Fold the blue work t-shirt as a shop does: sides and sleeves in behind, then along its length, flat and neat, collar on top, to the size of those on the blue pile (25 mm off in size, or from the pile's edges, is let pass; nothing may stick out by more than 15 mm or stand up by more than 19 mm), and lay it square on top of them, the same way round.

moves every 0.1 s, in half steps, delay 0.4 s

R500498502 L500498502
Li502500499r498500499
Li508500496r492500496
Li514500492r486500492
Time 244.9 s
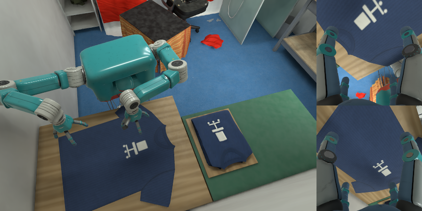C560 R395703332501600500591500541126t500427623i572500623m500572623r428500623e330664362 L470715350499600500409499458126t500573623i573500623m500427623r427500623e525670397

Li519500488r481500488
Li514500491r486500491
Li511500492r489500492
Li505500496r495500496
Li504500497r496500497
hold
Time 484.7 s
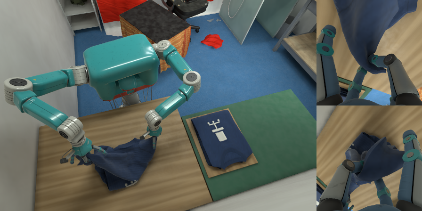C560 R421708301509595470475531592001t500492622i577500622m500507626r425500622e355652356 L496752344502600496400502506000t500507621i576500621m500495625r424500622e546691397

R490468500493500497500 L513448506495520495500
R490468500493500497500 L515450506495520493500
R490468500492500499500 L517450504493520493500
R490466500492500499500e490492516 L517452504493518493500
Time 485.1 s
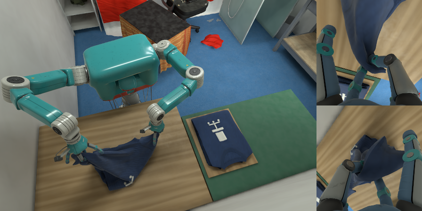C560 R418701300510593465474536590001t500492622i577500622m500507625r425500622e351652359 L500739345502600493403504523000t500507621i576500621m500495625r424500622e550683401

R490466501491500497500 L518454501493518493500
R490466501491500497500 L518454501493520493500
R492468499491500497500 L518454499493520493500
R492468499491500497500 L518454499493520493500
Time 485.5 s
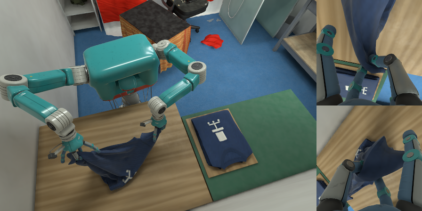C560 R416695299511591461474540588001t500492622i577500622m500507625r425500622e349651360 L503729346505599488407509536000t500507621i576500621m500495625r424500622e551679403

R490466500492500499500 L518456497493520493500
R490466501492500499500 L518456497493520493500
R494466501493500497500 L520454497493518493500
R494466501493498497500 L518456497493518491500
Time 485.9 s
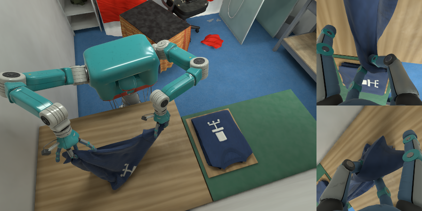C560 R414688299513589456475546585001t500492622i577500622m500507625r425500622e347650363 L507720346508598482414516548000t500507621i576500621m500495625r424500622e554674406

R494466499492498499500 L518456495493520491500t500472476
R492468499492500499500 L518454495493520493500
R494468501491500497500 L518454495495520493500
R496466501491500497500 L517454493495520493500
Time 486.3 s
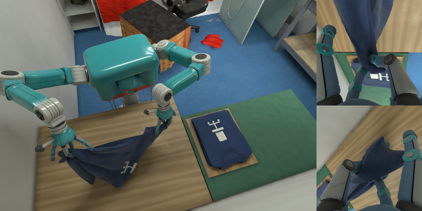C560 R413681299515586451476551583001t500492622i577500622m500507625r425500622e345650364 L511710345510596475423523560000t500507621i576500621m500495625r424500622e555670409

R496466499491500497500 L517452493493520493500
R496466499492500499500 L517452493493518493500
R494466499492500499500e500490510 L515450494491516491500
R496466499491500497500t500530474 L513448494491516491500
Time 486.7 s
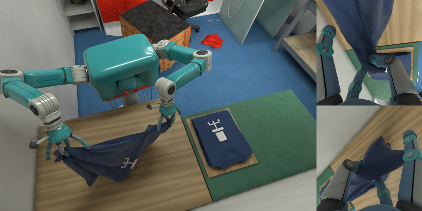C560 R412675298516583446477556579002t500492622i577500622m500507625r425500622e344650366 L515701343512594469435531569000t500507621i576500621m500495625r424500622e556667412

R496466499491500497500 L513446494489512492500
R495466497491500497500 L515446492486508490500
R495466497492500499500 L513446490484508488500
R496466499492500499500 L513444490484508490500
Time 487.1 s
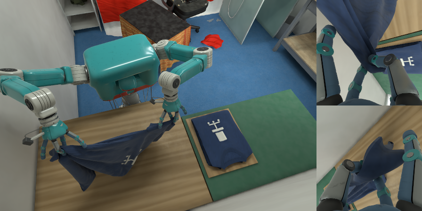C560 R411667297518579441478562575002t500492622i577500622m500507625r425500622e344648368 L519689341512591461449539576000t500507621i576500621m500495625r424500622e557662415

R498466498491500497500 L515442492486506490500
R497466496491500497500 L515442490486506490500
R497466496491500497500 L512442488484508490500
R497466496491502497500 L512440488484508490500
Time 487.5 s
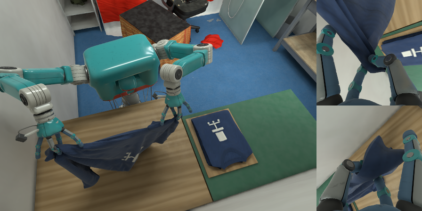C560 R410661296519575437479566572002t500492622i577500622m500507625r425500622e344647368 L522679339515587452456549575000t500507621i576500621m500495625r424500622e556659417

R497466496492502499500 L516440487484506490500
R497468496492500499500 L514442488484506490500
R497470494492500499500 L512446488486506490500
R497472496492500499500 L511450490488504490500
